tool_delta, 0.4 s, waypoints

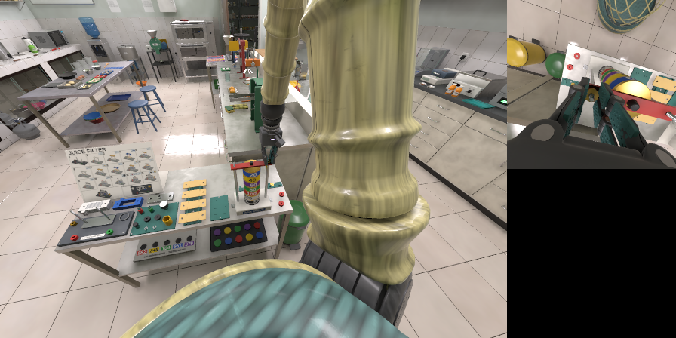R 66 483 566, 0 100 -1, -98 0 -18, 19. Base. Head -41 44. Camera 804, 0 69 72, 100 0 0

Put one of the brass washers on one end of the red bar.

R500501502500500500481 B500500500
